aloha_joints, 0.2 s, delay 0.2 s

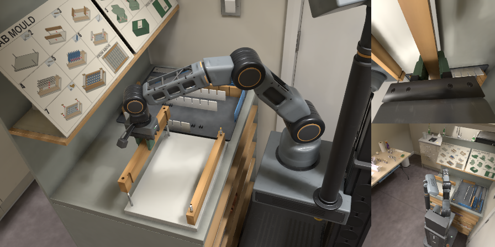R joints -28 32 73 0 75 -65, 530 248 148, 0 0 -100, 100 5 0, 24. Torso joints 439. Base. Camera 18 934 968, 34 -66 -67, -92 -37 -10
[-0.486, 0.561, 1.272, -0.004, 1.311, -1.129, 0.25, 0.439, 0.000, 0.000, 0.000]

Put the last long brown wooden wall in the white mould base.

[-0.486, 0.565, 1.281, -0.004, 1.298, -1.129, 0.00, 0.439, 0.000, 0.000, 0.000]
